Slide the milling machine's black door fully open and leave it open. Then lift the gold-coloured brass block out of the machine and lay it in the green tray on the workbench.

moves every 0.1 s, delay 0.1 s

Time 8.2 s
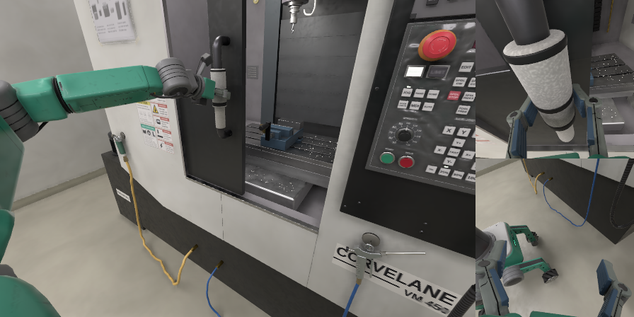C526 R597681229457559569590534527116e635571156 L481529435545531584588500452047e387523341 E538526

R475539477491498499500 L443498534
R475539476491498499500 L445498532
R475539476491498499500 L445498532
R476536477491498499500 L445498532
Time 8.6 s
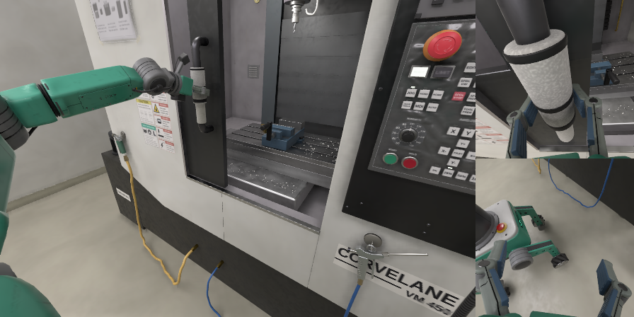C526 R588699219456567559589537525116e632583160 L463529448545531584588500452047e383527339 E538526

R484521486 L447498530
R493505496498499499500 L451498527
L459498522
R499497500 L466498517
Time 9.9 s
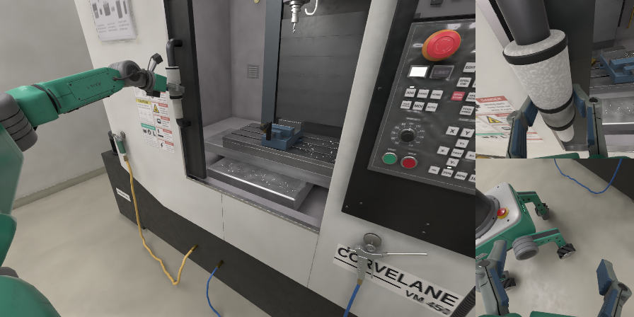C526 R583707214455571554589538525116e629590162 L438529465545531584588500453047e386528340 E538526

R497497502
hold
hold
L485498503501498500525
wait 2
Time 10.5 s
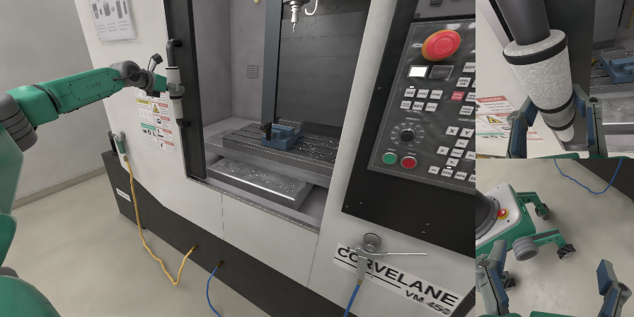C526 R582707214455571554589538525116e629590162 L438529465544531584588500453047e385528341 E538526

hold
hold
hold
L496498499
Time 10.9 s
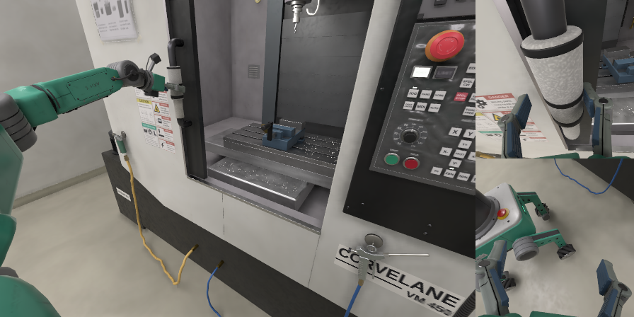C526 R583707214455571554589538524116e630590162 L437529465543531585589500454074e387528340 E538526

L489498484500499500500
L479499464500499500505
R498498499 L474500452499499499500
L479501453498498499500
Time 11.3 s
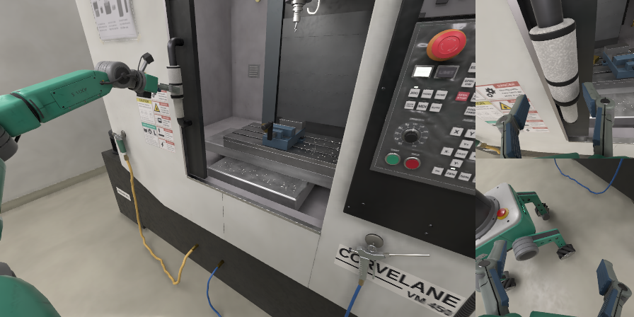C526 R584707214455571554589538525116e631590162 L431529456542531585590501456078e379532335 E538526

L488503463495494500500
L493504471491490500500
L495504474489487500500
L496505475489486500500
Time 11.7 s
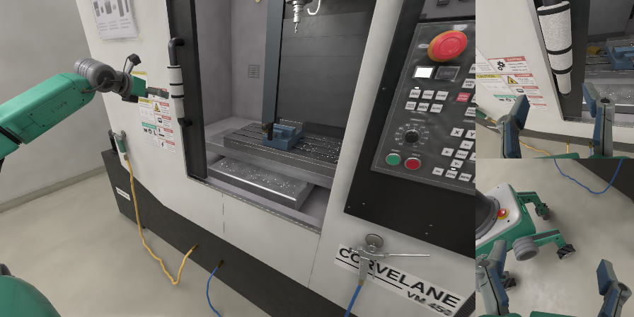C526 R584707214455571554589538524116e631590162 L426532441532539586594496466078e371546327 E538526

L496506475489485500500
L495507475488485500500
L495507475488486500500
L495506475489486500500
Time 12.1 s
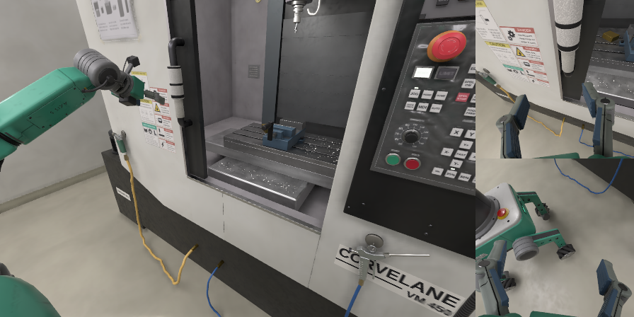C526 R584707214455571554589538524116e631590162 L423536430512555583599492491078e370547326 E538526

L495506475489485500500
L495506475488485501500
L495507475488485501500
L495507475489485500500
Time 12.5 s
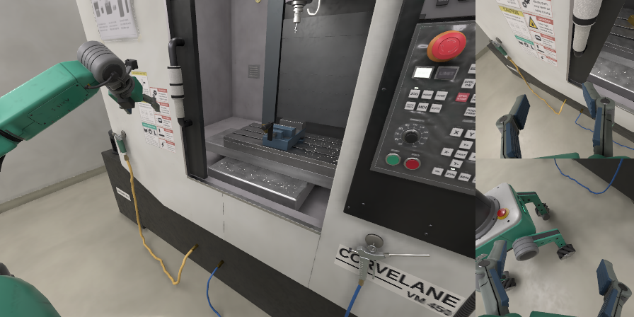C526 R584707214455571554589538524116e631590162 L421540421497566575599493511078e371545327 E538526

L496507474489485500500
L495507474488485500500
L495507474488485500500
L496506475488486500500
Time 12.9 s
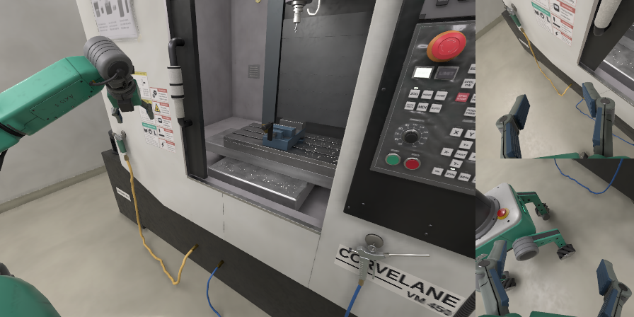C526 R584707214455571554589538524116e631590162 L418544411482577561594496533078e372542328 E538526

L498503482492491500500
hold
L500498497499499501500
hold
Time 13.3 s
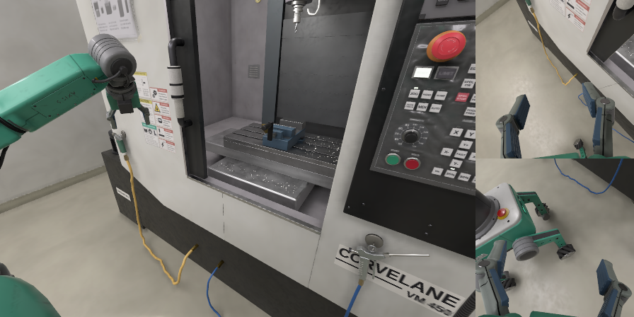C526 R584707214455571554589538524116e631590162 L418546405476582551590499543078e373540329 E538526

hold
B501502496
B505507487
B509513476
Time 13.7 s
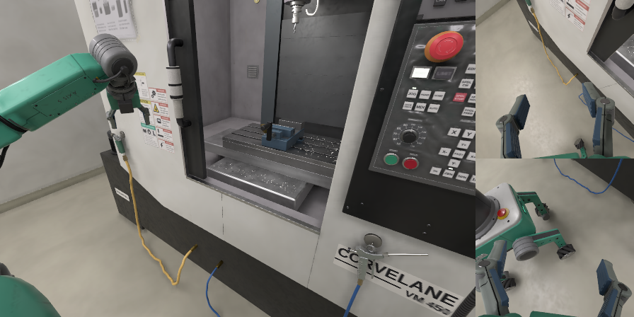C526 R584707214455571554589538525116e631590163 L417546405475582551590500544078e372540329 E538526

B512519465
B516525455
B520530446
B523533439
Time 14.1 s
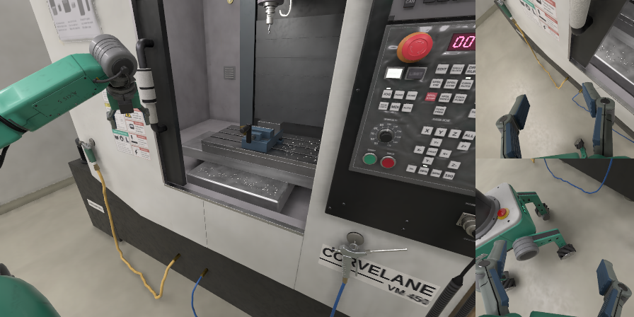C526 R583707215455571554589538525116e630590163 L417545406475582551590500544078e372540331 E538526

B525535432
B527538426
B529539423
B530540421
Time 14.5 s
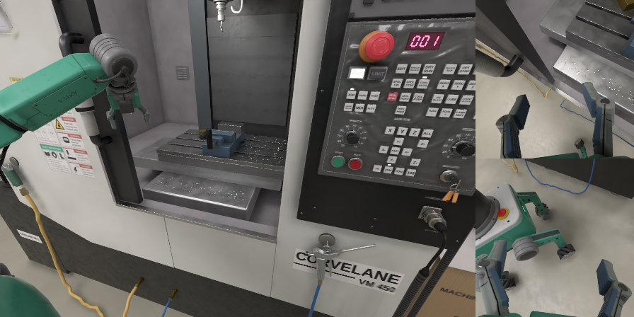C526 R584707214455571554589538524116e634590164 L418546405475582551590500544078e370539324 E538526

B529540422
B529540424
B528538427
B525536432
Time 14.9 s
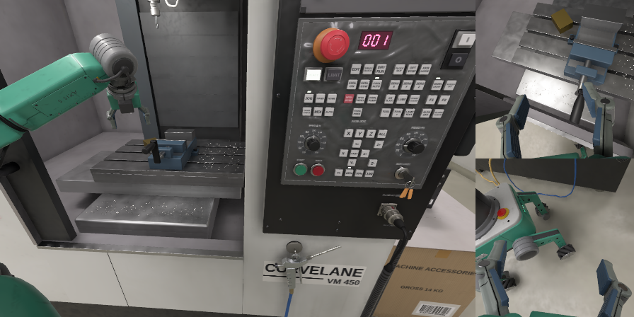C526 R584707214455571554589538524116e634590163 L418546405475582551590500544078e371539324 E538526

B522533438
B520528445
B517524454
B513519465
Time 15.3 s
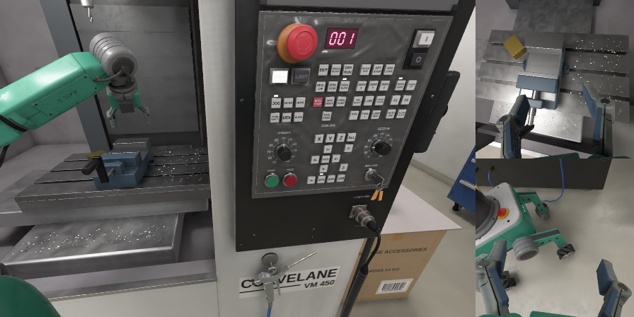C526 R585707213455571554589538524116e633590162 L418546405475583551590500544078e372539325 E538526

B508513475
B504507486
hold
hold
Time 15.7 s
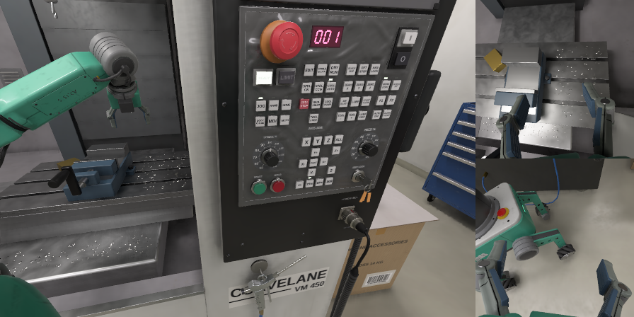C526 R585707213455571554589538524116e632590161 L418546404475582551590500544078e374539328 E538526

hold
hold
hold
hold
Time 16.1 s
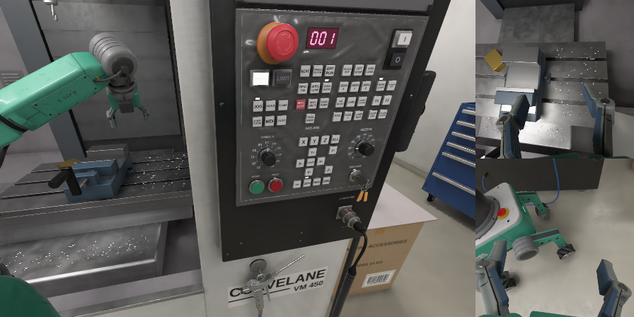C526 R584707214455571554589538525116e631590162 L418546405475582551590500544078e373539330 E538526

hold
hold
hold
L483504513498496498500
L466511527497491497500
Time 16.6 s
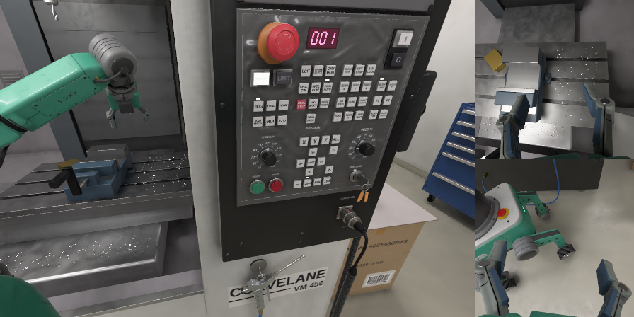C526 R584707214455571554589538524116e631590162 L417546405475582551590500544078e373539329 E538526

L457515530496489496500
L455515527496489496500
L454514521497489497500
L452514517497488497500
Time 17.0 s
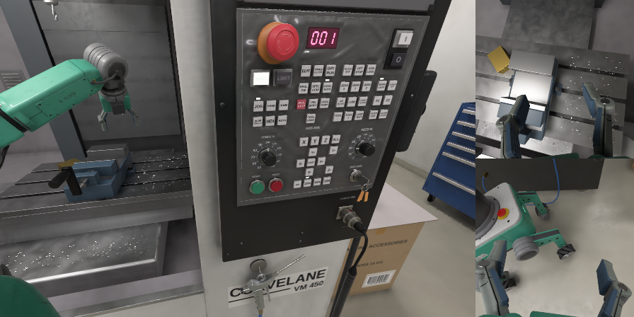C526 R584707214455571554589538524116e631590162 L401552417473587542583498556078e373539330 E538526

L450514512497488497500
L449514508497489497500
L448514503497489497500
L448514499497489497500
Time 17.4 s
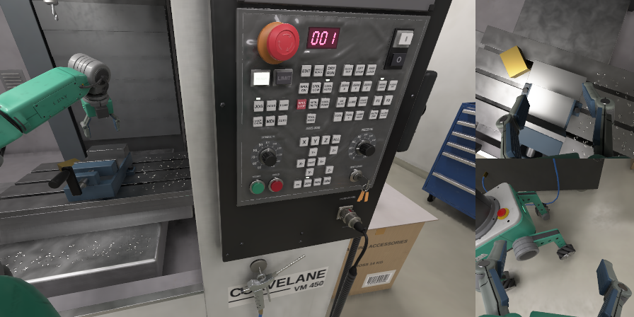C526 R584707214455571554589538524116e631590162 L379560424472591532572498570078e373540330 E538526

L448514497497489497500
L447514495496489497500
L448513495496490497500
L452512495497490497500
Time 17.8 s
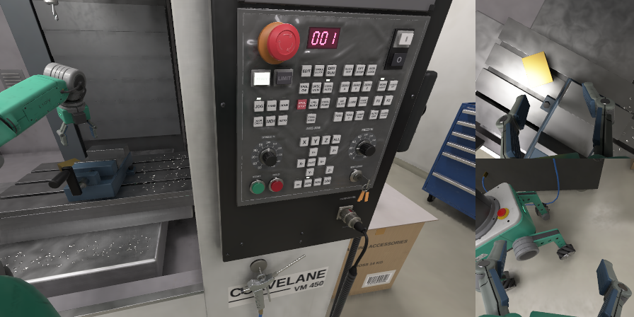C526 R584707214455571554589538524116e631590162 L357567424473594521559499581078e374539330 E538526

L470506496
hold
hold
hold
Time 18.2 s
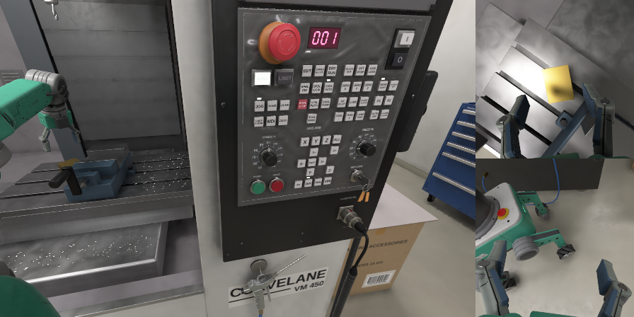C526 R584707214455571554589538524116e631590162 L343571423474595516552500586078e377536333 E538526

hold
L500498498500499500500
L499507499
L498523499
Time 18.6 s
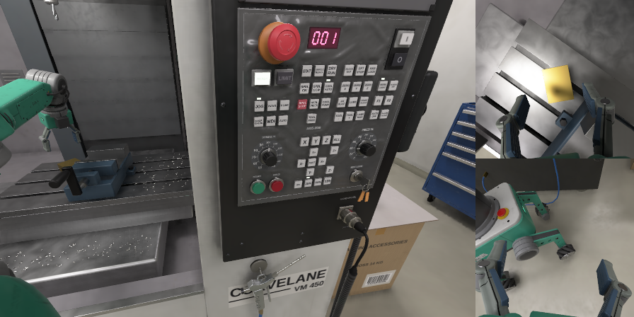C526 R584707214455571554589538524116e631590162 L343571423474595516551500586078e377536333 E538526

L497535499500501500500
L496537500
L497530500500501500500
L498521499
